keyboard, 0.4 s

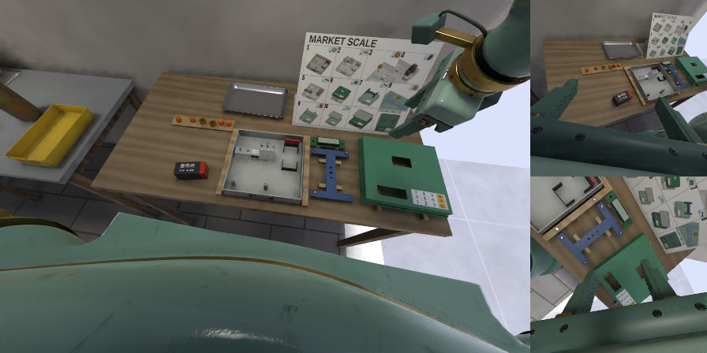R 273 256 256, 6 94 34, 50 -32 80, 62. L -463 159 164, 54 50 68, 80 -5 -60, 110. Base. Camera 566, 0 89 45, 100 0 0

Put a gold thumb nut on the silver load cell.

B -27 68 -5.9
